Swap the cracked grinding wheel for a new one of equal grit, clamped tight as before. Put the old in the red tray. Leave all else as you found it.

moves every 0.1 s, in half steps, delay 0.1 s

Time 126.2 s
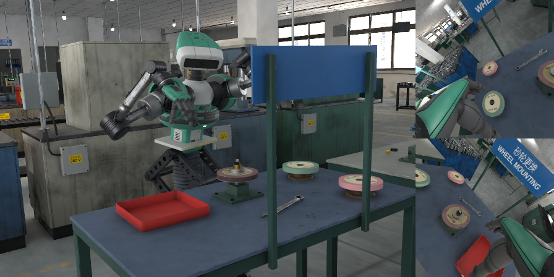C510 R476546619499600499579500438096t515488623i521606624m504606625r487607622l472604602e404555667 L556542679500600501421500562096t515512623i521394624m504394625r487393622l472396602e577513768

hold
R501504504
R512522519
R524544540e488522520
R530556557e481526529
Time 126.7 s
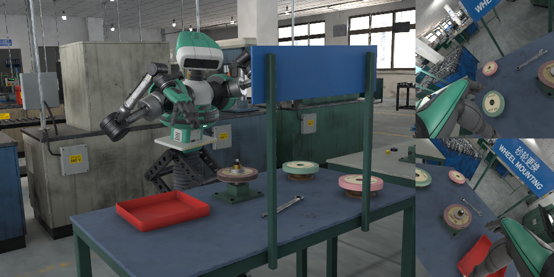C510 R478550622499600499579500438096t515488623i521606624m504606625r487607622l472604602e404556668 L556542679500600501421500562096t515512623i521394624m504394625r487393622l472396602e577513768

R527554560502500499500e484526530
R519536544e489518521
R508514521501498497500e494508511
hold
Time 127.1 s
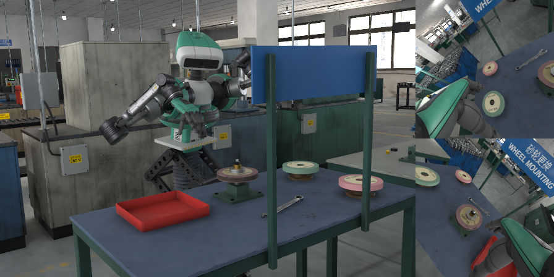C510 R483560632499600500579500438096t515488623i521606624m504606625r487607622l472604602e401561674 L556542679500600501421500562096t515512623i521394624m504394625r487393622l472396602e577513768

R500500500
hold
B500500499
B503497493
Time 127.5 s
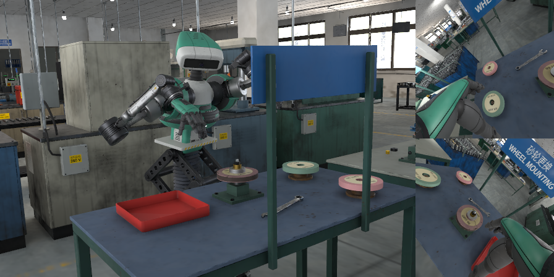C510 R483560632500600500579500439096t515488623i521606624m504606625r487607622l472604602e401561674 L556542679500600501421500562096t515512623i521394624m504394625r487393622l472396602e577513768

B507493481
L499500496 B512487467
B516482454
B519477443
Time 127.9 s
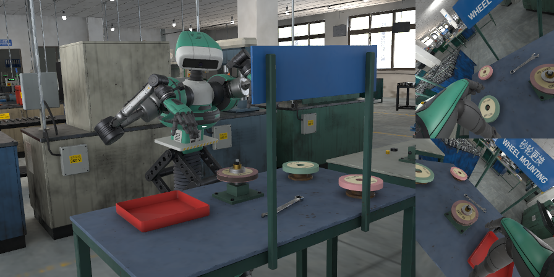C510 R474559627500600500575500433096t515488623i521606624m504606625r487607622l472604602e396561674 L550542669500600501426500567096t515512623i521394624m504394625r487393622l472396602e577513759

B522474435
B524472429
B525471426
B524470425
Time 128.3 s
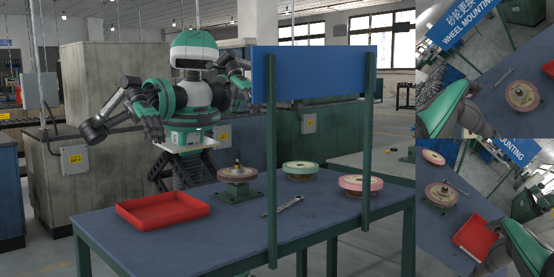C510 R444560615500600500560500420096t515488623i521606624m504606625r487607622l472604602e379561677 L527542640500600501441500580096t515512623i521394624m504394625r487393622l472396602e572513725

B524471427
B522474432
B520477440
B517481450
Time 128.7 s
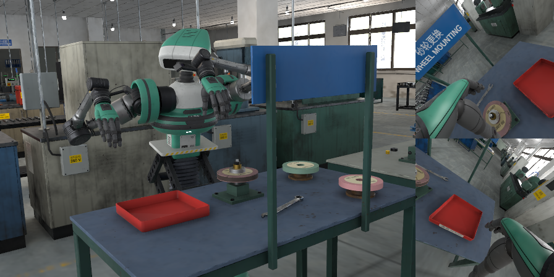C510 R411560608501600500542500409096t515488623i521606624m504606625r487607622l472604602e360561683 L498542616501600501459499591096t515512623i521394624m504394625r487393622l472396602e560513689

B513485462
B508491476
B504496489
hold
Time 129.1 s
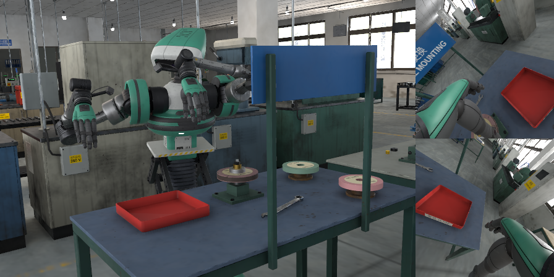C510 R395560608501600500532500405096t515488623i521606624m504606625r487607622l472604602e351561689 L482542607501600501468499595096t515512623i521394624m504394625r487393622l472396602e550513671

hold
hold
hold
hold
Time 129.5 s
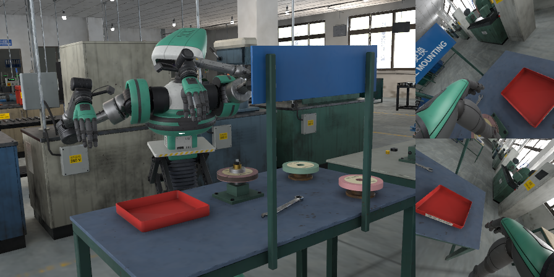C510 R396559609500600500532500405096t515488623i521606624m504606625r487607622l472604602e351561689 L483542608501600501468500595096t515512623i521394624m504394625r487393622l472396602e549513670

hold
hold
hold
Li499500500m500505500r500501500
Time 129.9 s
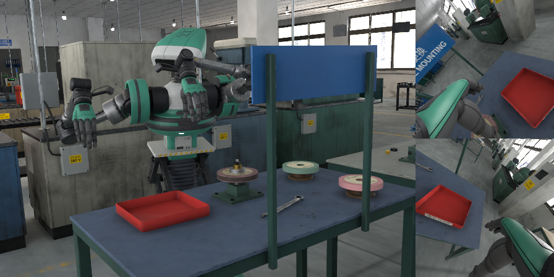C510 R396560608500600500532500405096t515488623i521606624m504606625r487607622l472604602e351561689 L483542607501600501468500595096t515512623i521394624m504394625r487393622l472396602e549513670

Li497500500m500529496r500518501l500506503
Li496500500m501553477r501548490l503533506
Li496500500m502552460r502562461l507559489
Li497500500m502530456r502543450l507556460
